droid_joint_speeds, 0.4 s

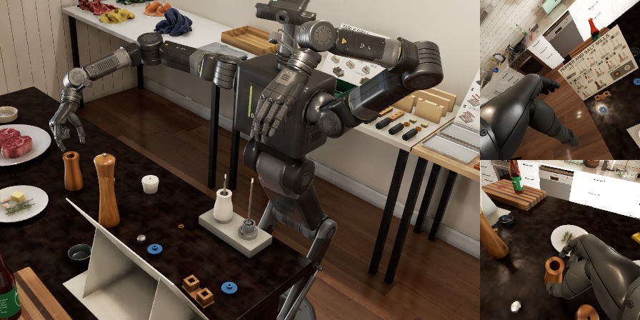R joints 102 79 -113 77 132 -47 -13, 488 -467 154, -1 50 -87, 100 2 0, 37, tips 15 11 124, 15 83 125, 6 44 74, -10 41 65, -22 39 60. L joints -4 136 36 100 121 -72 35, 398 276 491, 0 0 -100, -100 0 0, 96, tips 15 12 123, 21 -106 124, 4 -106 125, -13 -107 122, -28 -104 102. Torso joints 381. Base. Camera 1270 932 1056, -65 -56 -52, -68 73 7

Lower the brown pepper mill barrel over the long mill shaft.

[-0.07, -0.07, 0.01, -0.05, 0.06, 0.07, -0.04, 0.61, 0.000, 0.000, 0.000, 0.000, 0.000, 0.000, 0.000, 0.000, 0.000, 0.000, 0.000, 0.000, 0.000, 0.000, 0.000, 0.00, 0.00, 0.00, 0.00, 0.00, 0.00, 0.00, 0.00, 0.000, 0.000, 0.000, 0.000, 0.000, 0.000, 0.000, 0.000, 0.000, 0.000, 0.000, 0.000, 0.000, 0.000, 0.000, 0.000, 0.000, 0.000, 0.000]
